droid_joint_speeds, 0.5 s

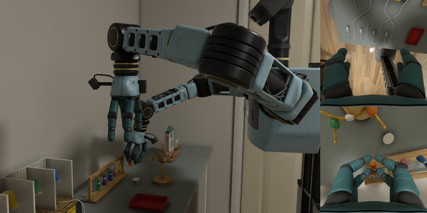R joints 90 51 -108 88 79 -65 -27, 556 -298 890, 20 -8 -98, 37 93 0, 6, tips 19 -12 131, 19 11 131, -19 12 131, -19 -12 131. L joints 123 56 -106 103 -70 97 -45, 453 253 1131, 0 0 -100, 0 -100 0, 112, tips 19 66 131, 19 -66 131, -19 -66 131, -19 66 131. Torso joints 726. Base. Camera 267 1004 1290, 14 -98 -13, -99 -14 1

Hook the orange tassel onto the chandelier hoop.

[-0.01, -0.41, 0.08, -0.31, 0.14, -0.45, 1.81, 0.93, 0.000, 0.000, 0.000, 0.000, 0.000, 0.000, 0.000, 0.000, 0.000, 0.000, 0.000, 0.000, 0.00, 0.00, 0.00, 0.01, 0.00, 0.00, 0.00, 0.00, 0.000, 0.000, 0.000, 0.000, 0.000, 0.000, 0.000, 0.000, 0.000, 0.000, 0.000, 0.000, 0.002, 0.000, 0.000, 0.000]
